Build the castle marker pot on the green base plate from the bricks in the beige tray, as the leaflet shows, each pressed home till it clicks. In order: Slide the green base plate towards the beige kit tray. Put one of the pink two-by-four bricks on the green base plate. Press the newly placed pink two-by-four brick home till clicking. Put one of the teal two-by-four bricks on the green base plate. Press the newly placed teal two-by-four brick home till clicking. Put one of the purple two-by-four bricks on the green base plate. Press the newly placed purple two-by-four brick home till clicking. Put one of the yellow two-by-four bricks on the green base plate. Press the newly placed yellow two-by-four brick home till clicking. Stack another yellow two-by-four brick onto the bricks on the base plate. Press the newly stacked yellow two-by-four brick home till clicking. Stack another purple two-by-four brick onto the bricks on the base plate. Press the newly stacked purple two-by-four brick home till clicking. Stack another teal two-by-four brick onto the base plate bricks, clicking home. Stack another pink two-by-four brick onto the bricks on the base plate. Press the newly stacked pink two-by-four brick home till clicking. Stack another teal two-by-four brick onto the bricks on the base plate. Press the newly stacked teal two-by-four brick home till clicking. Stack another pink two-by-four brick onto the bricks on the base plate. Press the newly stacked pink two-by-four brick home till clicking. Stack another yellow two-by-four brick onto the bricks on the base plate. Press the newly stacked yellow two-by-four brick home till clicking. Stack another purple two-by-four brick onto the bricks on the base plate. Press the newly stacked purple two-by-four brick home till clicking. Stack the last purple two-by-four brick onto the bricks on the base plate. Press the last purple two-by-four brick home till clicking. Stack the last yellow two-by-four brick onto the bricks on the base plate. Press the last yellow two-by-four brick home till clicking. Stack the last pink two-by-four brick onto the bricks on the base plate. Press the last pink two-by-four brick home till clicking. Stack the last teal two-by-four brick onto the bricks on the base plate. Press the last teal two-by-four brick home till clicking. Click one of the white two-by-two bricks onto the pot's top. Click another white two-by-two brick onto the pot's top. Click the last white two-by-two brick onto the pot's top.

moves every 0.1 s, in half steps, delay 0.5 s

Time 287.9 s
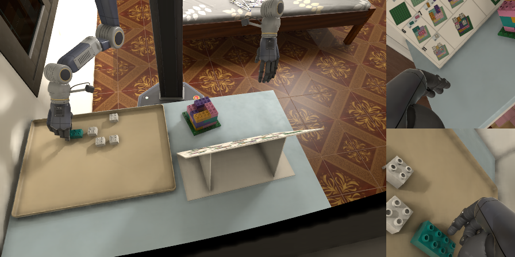C557 R385706370479598497513500401023t515521625i515573626m506543574r490540566l479540559e418665467 L578681437500600500498500600096t515512623i521394624m504394625r488393622l472396602e596576517

hold
Rt500506500i500493500
Rt500501500
Rt501513496i502486496m500500499r500500499l500500499
Rt502526491i504475491m500500497r500500497l500500497
Rt504535486i506467486
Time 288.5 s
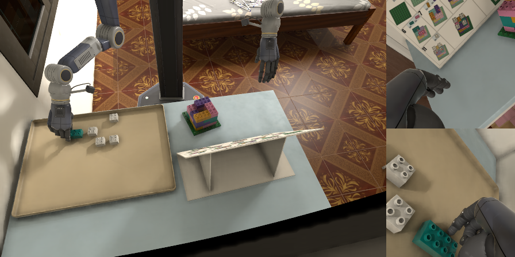C557 R385707370479598497513500401021t515522625i515572626m506543574r490540566l479540559e418665468 L578681437500600500498500600096t515512623i521394624m504394625r488393622l472396602e596576517

Rm500500497r500500497
R498492501m500500497r500500497l501501498
R498478501i506468486m500500497l501501498
R505464503500494500500m500500497r500500497l500501498
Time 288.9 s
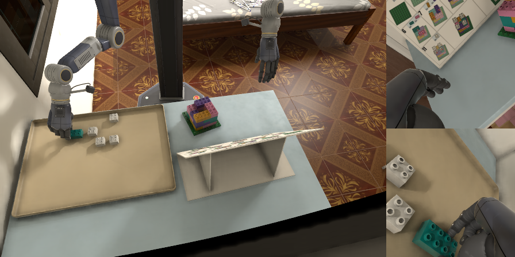C557 R385707370479598497513500401015t515525625i515567626m507543574r490540566l479540559e418665468 L578681437500600500498500600096t515512623i521394624m504394625r488393622l472396602e596576517

R518454506500484500500
R537454510500474500500m500500497r500500497l500500498
R564462514500468500500
R584474519502464499500i506467486m500500497r500501498l500501498
